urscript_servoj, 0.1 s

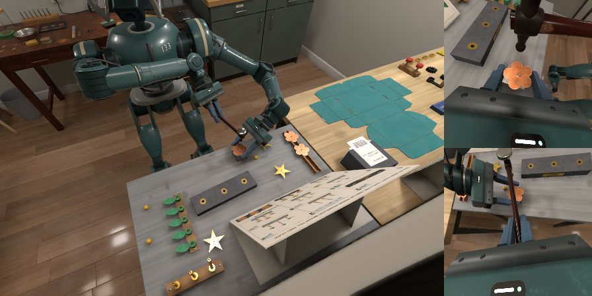R joints 111 -6 -96 102 -111 79 97, 401 154 130, 60 19 -78, 30 -95 -1, 12. L joints 45 51 -39 91 -72 72 -60, 506 190 42, 12 -79 -60, -99 -14 -1, 55. Torso joints 288. Base. Camera 934 -53 694, -56 23 -79, 40 92 -2
servoj([1.9302, -0.1083, -1.6804, 1.7877, -1.9422, 1.3784, 1.6889]) # right
rq_move(227) # right
servoj([0.7918, 0.8978, -0.6887, 1.5926, -1.2518, 1.2532, -1.0403]) # left
rq_move(126) # left
set_torso([0.288])
set_base([0.000, 0.000, 0.0000])

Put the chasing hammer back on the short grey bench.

servoj([1.9493, -0.0168, -1.6404, 1.8525, -1.8839, 1.3919, 1.6392]) # right
rq_move(255) # right
servoj([0.7909, 0.8965, -0.6908, 1.5905, -1.2551, 1.2528, -1.0424]) # left
rq_move(150) # left
set_base([0.000, 0.000, -0.0002])
